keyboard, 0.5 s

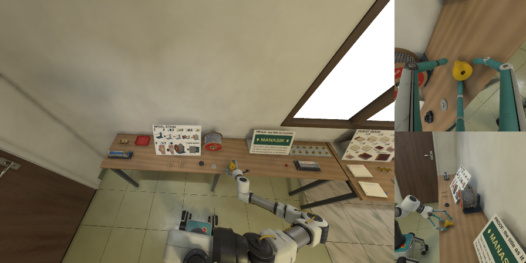R 304 1094 461, 3 68 73, -3 73 -68, 74, tips 0 -43 199, 37 22 200, -37 22 200. Base. Camera 1905, 0 79 61, 100 1 0

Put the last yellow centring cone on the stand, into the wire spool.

> f2 s7 i15 l1 x1
